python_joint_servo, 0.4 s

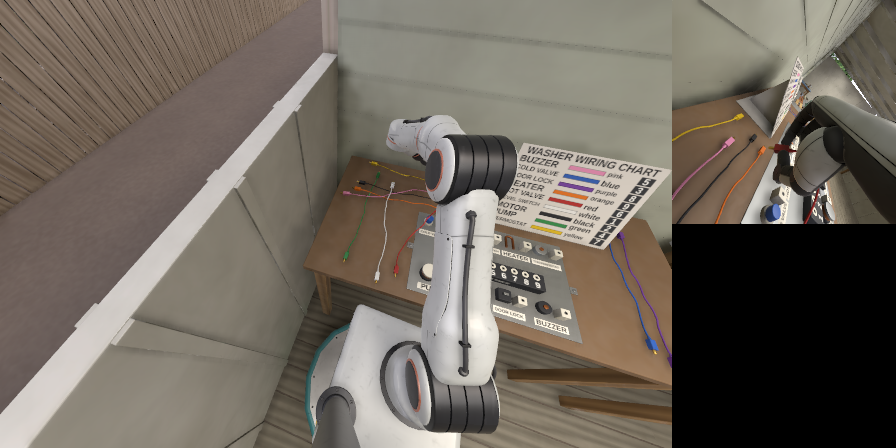R joints -20 43 80 -88 99 82, 700 9 127, -7 -39 -92, 29 -89 35, 0, tips 24 52 154, 26 81 157, 9 64 88, -15 61 79, -32 60 72. Torso joints 537. Base. Head 22 56. Camera 8 184 751, 51 21 -83, 37 -93 0
arm.servo_j([-0.354, 0.757, 1.394, -1.529, 1.723, 1.437])
arm.gripper.move(0.000)
arm.move_thumb(0.024, 0.052, 0.154)
arm.move_index(0.026, 0.081, 0.157)
arm.move_middle(0.009, 0.064, 0.088)
arm.move_ring(-0.015, 0.061, 0.079)
arm.move_little(-0.032, 0.060, 0.072)
torso.move(0.537)
base.move(0.000, 0.000, 0.000)
head.move(0.381, 0.984)

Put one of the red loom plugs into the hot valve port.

arm.servo_j([-0.264, 0.849, 1.299, -1.620, 1.971, 0.881])
arm.move_thumb(0.029, 0.078, 0.139)
arm.move_index(0.032, 0.055, 0.139)
arm.move_ring(-0.015, 0.062, 0.079)
arm.move_little(-0.031, 0.060, 0.072)
